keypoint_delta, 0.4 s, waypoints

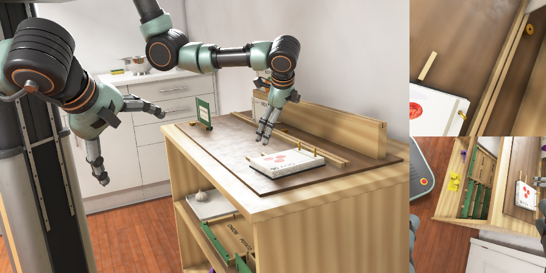R -149 180 620, 22 70 68, 62 -64 45, 126, tips 0 -75 146, 12 74 147, -12 74 147. L 188 278 1040, 3 84 55, 67 -42 61, 126, tips 0 93 134, 12 -91 135, -12 -92 135. Base. Camera 390, -3 28 96, 100 10 0

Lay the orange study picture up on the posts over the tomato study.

R501500500 L494492538484456528534505521i500499499m500500500 B500500500
